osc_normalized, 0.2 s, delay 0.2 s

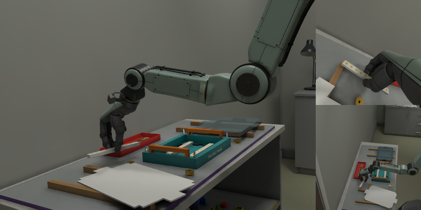R 673 -190 72, 1 3 -100, 82 -57 0, 13, tips 19 40 148, 31 72 150, 8 72 149, -14 51 67. Base. Camera 270 879 370, 22 -96 -15, -97 -22 -6

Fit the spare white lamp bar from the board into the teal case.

[-0.003, 0.002, 0.002, 0.000, 0.000, 0.000, 0.99, 0.000, 0.000, 0.000, 0.000, 0.000, 0.000, 0.000, 0.000, 0.000, 0.000, 0.000, 0.000, 0.000, 0.000, 0.000]
